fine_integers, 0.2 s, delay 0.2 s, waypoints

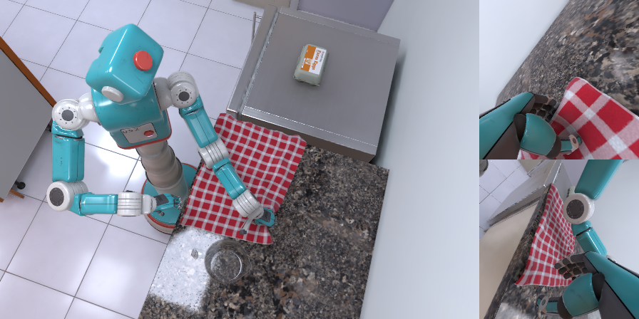R 313 31 1025, 27 9 -96, -38 92 -2, 38, tips 10 7 82, 14 55 83, 3 55 83, -8 55 80, -18 56 72. L 416 294 924, 1 -13 -99, -46 -88 11, 33, tips 10 -9 82, 14 -52 83, 2 -51 83, -8 -51 80, -18 -52 72. Camera 614 129 2122, -34 12 -93, 27 96 3
31272,3097,102548,-5585,27962,527,3757,953,730,8206,1363,5486,8299,284,5467,8262,-807,5516,8046,-1803,5626,7215,41555,29407,92376,29301,-7161,571,3266,1027,-884,8231,1399,-5227,8299,238,-5053,8268,-800,-5143,8013,-1780,-5230,7236

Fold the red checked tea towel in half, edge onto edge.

31225,3195,102621,-5475,28002,565,3849,947,706,8218,1382,5542,8252,199,5467,8274,-862,5438,8112,-1809,5626,7245,41548,29417,92378,29267,-7312,520,1883,1029,-1599,8232,1398,-4317,8300,239,-4265,8271,-800,-4353,8015,-1775,-4582,7237
